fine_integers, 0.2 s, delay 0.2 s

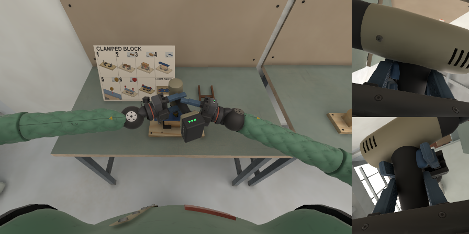R 529 -26 1025, 22 97 13, -16 17 -97, 43. L 562 -29 1018, 39 -92 2, -1 2 100, 54. Base. Head 0 54. Camera 124 -2 1515, 58 0 -81, 0 -100 0
52861,-2624,102511,-14067,2982,-227,4255,56227,-2852,101820,15278,3161,3186,5388,0,0,0,7,9478

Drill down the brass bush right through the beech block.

53297,-2430,102017,-14209,3144,-186,3762,56632,-2652,100906,15397,3204,3228,4805,2,1,0,20,9467
